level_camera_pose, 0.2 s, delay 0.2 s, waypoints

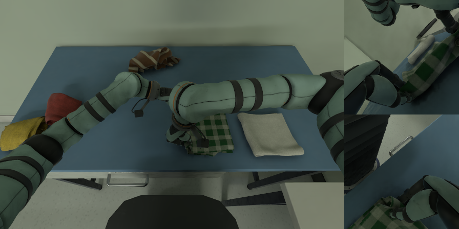R 44 470 180, 50 86 -1, -86 50 0, 0, tips 13 28 106, 18 41 105, 2 42 106. L 43 470 313, 50 87 0, -87 50 0, 0, tips 13 -31 105, 18 -42 105, 5 -42 106. Base. Head 0 48. Camera 1298, 0 86 52, 100 0 0
R511618295550586499414550500000t500500500i500500500m500500500 L511617328550587500413550500000t500500500i500500500m500500500 B500500500 E500500

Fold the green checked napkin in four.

R511618295549587500413549500000t504532485i497484492m502490494 L511618328549587500413549500000t503472487i498517492m500509494
